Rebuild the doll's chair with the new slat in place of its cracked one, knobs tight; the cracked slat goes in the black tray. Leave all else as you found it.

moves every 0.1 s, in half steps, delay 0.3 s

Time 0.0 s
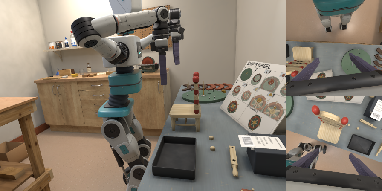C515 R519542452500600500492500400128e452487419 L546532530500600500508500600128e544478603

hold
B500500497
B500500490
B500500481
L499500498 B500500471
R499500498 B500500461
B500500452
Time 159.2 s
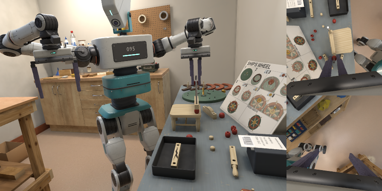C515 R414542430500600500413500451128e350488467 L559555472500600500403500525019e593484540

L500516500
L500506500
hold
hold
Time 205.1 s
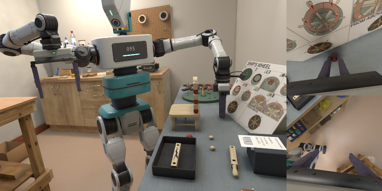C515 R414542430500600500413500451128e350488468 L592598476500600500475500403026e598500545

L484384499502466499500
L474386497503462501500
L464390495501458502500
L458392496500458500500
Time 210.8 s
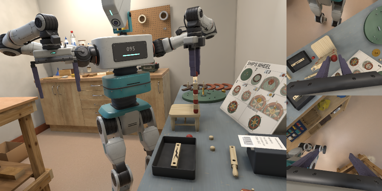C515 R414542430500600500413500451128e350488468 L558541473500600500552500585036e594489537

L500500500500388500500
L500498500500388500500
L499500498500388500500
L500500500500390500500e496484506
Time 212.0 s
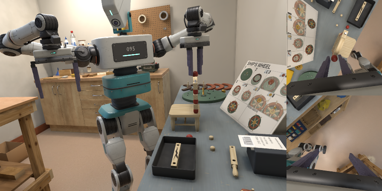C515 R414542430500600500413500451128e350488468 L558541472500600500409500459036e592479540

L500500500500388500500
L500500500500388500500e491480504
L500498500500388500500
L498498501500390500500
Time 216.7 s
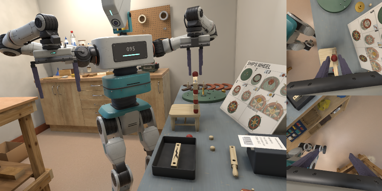C515 R414542430500600500413500451128e350488468 L558541473500600500598500478036e595492536

L500500500498386501500
L498500501498386501500e498486505
L500500500500384500500
L500500500500384500500
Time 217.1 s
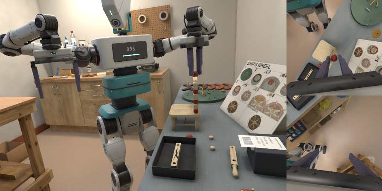C515 R414542431500600500413500451128e350488468 L558541473500600500584500555036e594490536

L500500500501386502500e497484508
L500498500500386500500
L500498500500384500500
L498500501498384501500
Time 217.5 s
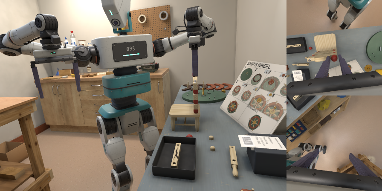C515 R414542431500600500413500451128e350488468 L558541473500600500512500599036e594487537

L500500500500386500500
L500500500500386500500e496482504
L500500500500386500500
L500500500500386500500
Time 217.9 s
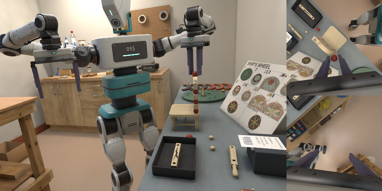C515 R414542430500600500413500451128e350488468 L558541473500600500431500573036e593484538

L500500500500384500500e494482505
L500500500500384500500
L500500500500386500500
L500500500500386500500
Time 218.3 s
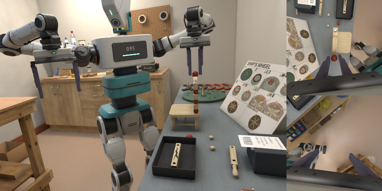C515 R414542431500600500413500451128e350488468 L558541473500600500400500495036e592481539

L500498500500384500500e492478506
L500498500500384500500
L500500500500386500500
L500500500500386500500
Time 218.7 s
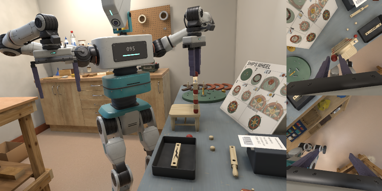C515 R414542431500600500413500451128e350488468 L558541473500600500440500420036e591477540

L500500500500386500500e487474504
L500500500500392500464
L500500500500432500500
L500500500
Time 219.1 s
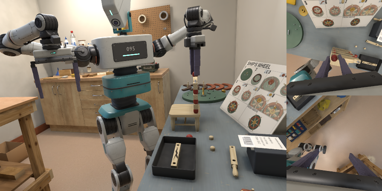C515 R414542430500600500413500451128e350488468 L558541473500600500523500403036e589473541

hold
hold
hold
hold
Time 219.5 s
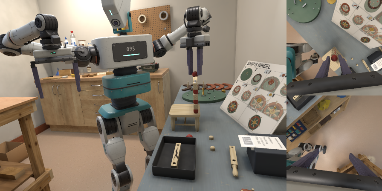C515 R414542431500600500413500451128e350488468 L558541473500600500568500427036e588470542

hold
L500500500500548500500
L500500500500596500500
L500500500500614500500
L500500500500614500500
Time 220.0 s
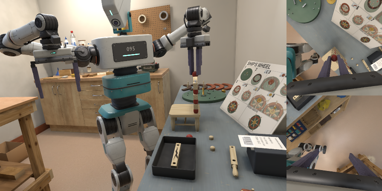C515 R414542431500600500413500451128e350488468 L558541473500600500568500426026e588470542

L500500500500614500500e506514495
L500500500500614500500
L500500500499616498500
L500500500499616498500
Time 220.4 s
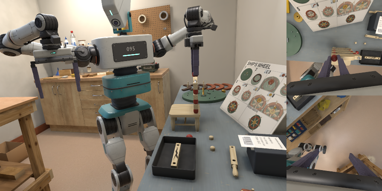C515 R414542430500600500413500451128e350488468 L558541473500600500484500401026e590475541

L500500500500614500500e504514496
L500500500500614500500
L500500500500616500500
L500500500500616500500
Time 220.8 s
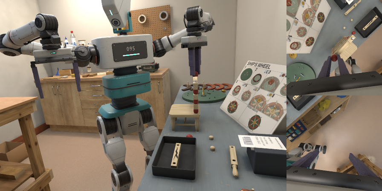C515 R414542431500600500413500451128e350488468 L558541473500600500414500449026e592479540

L500500500500614500500e502510495
L500500500500614500500
L500500500499616498500
L500500500500616500500
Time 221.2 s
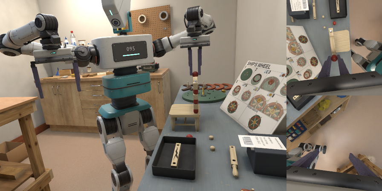C515 R414542430500600500413500451128e350488468 L558541473500600500405500532026e593483539

L500500500500614500500e502510495
L500500500500614500500
L500500500500616500500
L500500500500616500500e501508497
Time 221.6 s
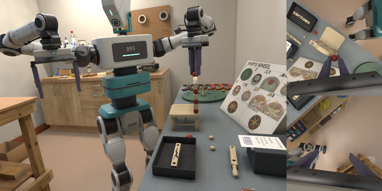C515 R414542430500600500413500451128e350488468 L558541473500600500464500593026e594486538

L500500500500614500500
L500500500499614498500
L500500500500616500500
L500500500500616500500
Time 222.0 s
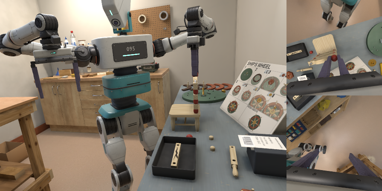C515 R414542430500600500413500451128e350488468 L558541473500600500539500592026e594488537

L500500500500614500500e501508497
L498500501500606500510
L498500501500566500500
L500500500500524500500
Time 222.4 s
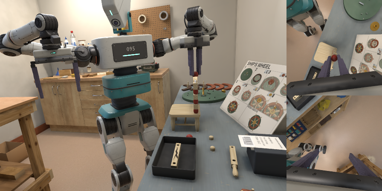C515 R414542430500600500413500451128e350488468 L558541473500600500595500530026e595491536

L499500498
hold
L500500500
hold
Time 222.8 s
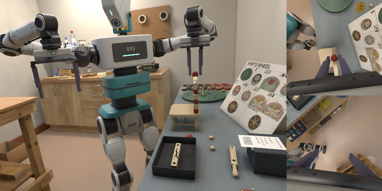C515 R414542431500600500413500451128e350488468 L558541473500600500598500479036e595492536

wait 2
L500500500500452500500
L500500500500404500500
L500500500500386500500e498484505
L500500500500386500500
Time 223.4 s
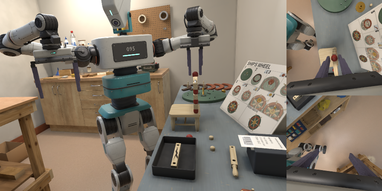C515 R414542430500600500413500451128e350488468 L558541473500600500599500484036e595492536

L500500500500386500500
L500500500500386500500
L500500500500384500500e497482508
L500500500500384500500
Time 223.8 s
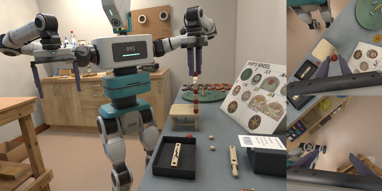C515 R414542431500600500413500451128e350488468 L558541473500600500584500555036e594490537

L500498500498386501500
L500500500498386501500
L500500500500386500500e496482506
L500500500500386500500
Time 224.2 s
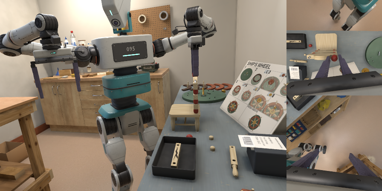C515 R414542431500600500413500451128e350488468 L558541473500600500501500600036e594487537

L500500500500384500500
L500500500500384500500
L500498500500386500500e496482504
L500498500498386501500
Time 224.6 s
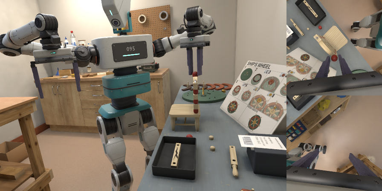C515 R414542430500600500413500451128e350488468 L558541473500600500424500565036e593484538

L500500500498386501500
L500500500500386500500e493482504
L500500500500384500500
L499500498500384500500
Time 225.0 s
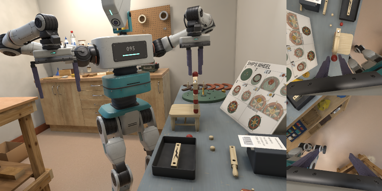C515 R414542430500600500413500451128e350488468 L558541473500600500400500495036e592481539

L500500500500386500500
L500500500500386500500e491478504
L500500500500386500500
L498500501500386500500
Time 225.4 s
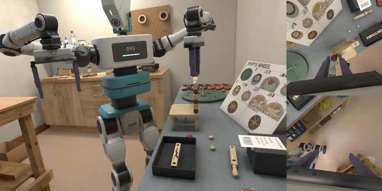C515 R414542431500600500413500451128e350488468 L558541472500600500449500414036e591477540

L500500500500386500500
L501500502500392500464e489478505
L500498500500432500500
L500498500
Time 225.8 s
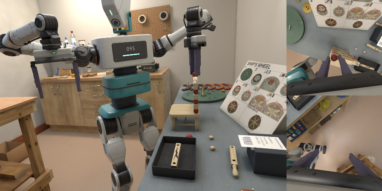C515 R414542431500600500413500451128e350488468 L558541473500600500532500405036e589473541

hold
hold
hold
hold
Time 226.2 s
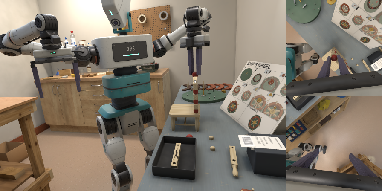C515 R414542431500600500413500451128e350488468 L558541473500600500567500426026e588470542

hold
L500500500500548500500
L500500500500596500500
L500502500500614500500
L500500500500614500500e507518496
L500500500500614500500
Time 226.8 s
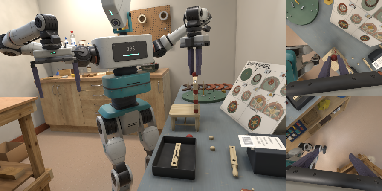C515 R414542431500600500413500451128e350488468 L558541473500600500556500417026e588471542

L500500500500614500500
L500500500500616500500e506516495
L499500498500616500500
L499500498500614500500
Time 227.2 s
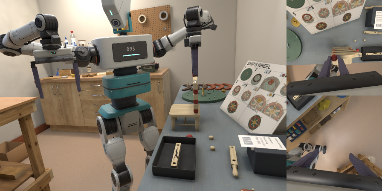C515 R414542430500600500413500451128e350488468 L558541473500600500473500404026e590476541

L500502500500614500500e504514496
L500502500500616500500
L497500499500616500500
L497500499500614500500
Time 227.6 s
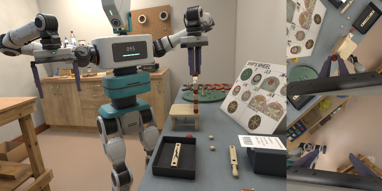C515 R414542431500600500413500451128e350488468 L558541473500600500409500458026e592480540

L500502500500614500500e503512496
L500502500500616500500
L497502499500616500500
L497502499500616500500
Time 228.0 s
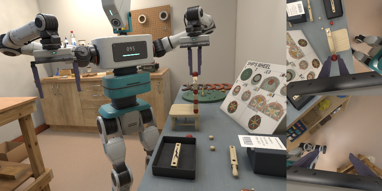C515 R414542431500600500413500451128e350488468 L558541473500600500410500543026e593483539

L497502499500616500500e503510496
L500502500500614500500
L498502501500614500500
L498502501500616500500
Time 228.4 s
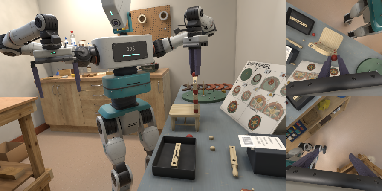C515 R414542431500600500413500451128e350488468 L558541473500600500475500597026e594487538

L498502501500616500500e502508499
L498502501500616500500
L498500501500616500500
L498500501500614500500
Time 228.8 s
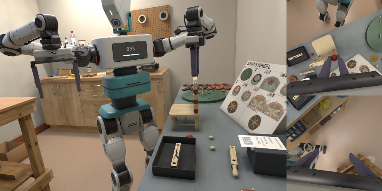C515 R414542430500600500413500451128e350488468 L558541473500600500549500587026e594489537

L498500501500606500510e501508497
L500500500500566500500
L500500500500524500500
hold
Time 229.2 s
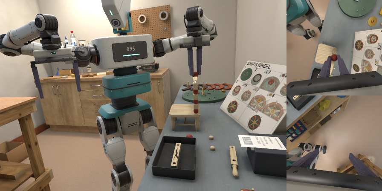C515 R414542430500600500413500451128e350488468 L558541473500600500600500508026e595492536

hold
hold
hold
hold
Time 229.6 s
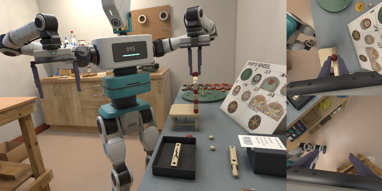C515 R414542431500600500413500451128e350488468 L558541473500600500598500478026e595492536

hold
hold
L500500500500456500500
L500500500500412500500
L499500498500398500500
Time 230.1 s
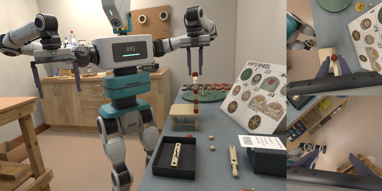C515 R414542431500600500413500451128e350488468 L558541473500600500598500478036e595492536

L500500500500396500500e497484504
L500500500500394500500
L498500501498396501500
L498500501499396503500
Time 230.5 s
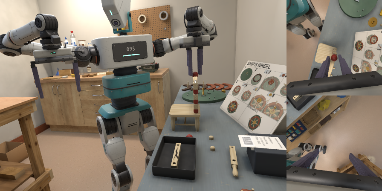C515 R414542431500600500413500451128e350488468 L558541473500600500598500520036e594491536

L501500502501396502500e498486505
L502500499500396500500
L499500498500396500500
L500500500500396500500
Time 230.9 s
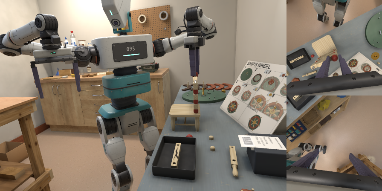C515 R414542431500600500413500451128e350488468 L558541473500600500546500589036e594489537

L500500500500396500500e496484506
L500500500500396500500
L500498500500396500500
L500500500500396500500
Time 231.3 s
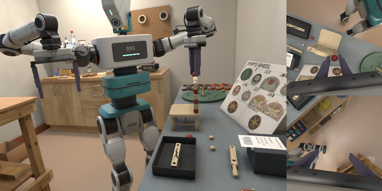C515 R414542431500600500413500451128e350488468 L558541473500600500469500595036e594486538

L500500500498402501464e496484506
L500500500498438501500
hold
hold
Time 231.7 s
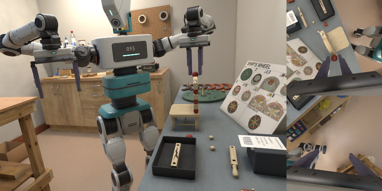C515 R414542430500600500413500451128e350488468 L558541473500600500410500545036e593483538

hold
hold
hold
hold
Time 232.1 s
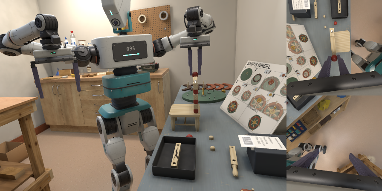C515 R414542431500600500413500451128e350488468 L558541473500600500402500519026e593482539

L500500500500542500500
L500500500500584500500
L500500500500598500500
L500500500500600500500e500506496
L500500500499600498500
L500500500499600498500
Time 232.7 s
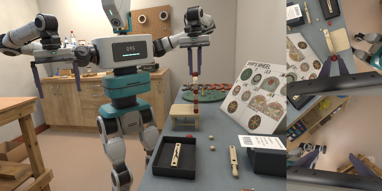C515 R414542431500600500413500451128e350488468 L558541473500600500412500548026e593483539

L500500500500600500500
L502500499500600500500
L501500497500600500500
L499500498500602500500e501506497
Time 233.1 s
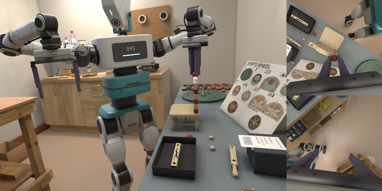C515 R414542430500600500413500451128e350488468 L558541473500600500469500595026e594486538

L497500499500602500500
L498500501500594500500
L499500498500558500500
L499500498
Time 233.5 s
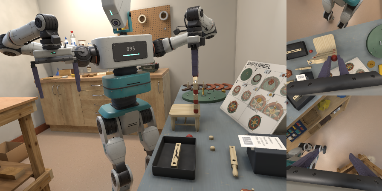C515 R414542431500600500413500451128e350488468 L559541473500600500544500590026e594488537

hold
hold
L497508499
L499514498
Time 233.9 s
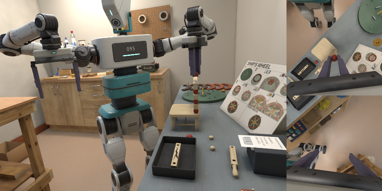C515 R414542431500600500413500451128e350488468 L559541473500600500578500562026e594490536

hold
L499514498
hold
hold
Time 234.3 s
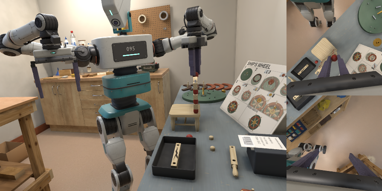C515 R414542431500600500413500451128e350488468 L559541473501600500578500562026e594490536

hold
L497514499501526502500
L496514497501552502500
L496512497501560502500e502506499
L496512497501560502500
L496512497500560500500
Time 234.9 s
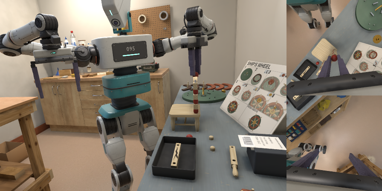C515 R414542431500600500413500451128e350488468 L559541473500600500583500556026e594491536

L496512497500562500500
L496512500501562502500
L496510500501558502500
L496510502501538502500
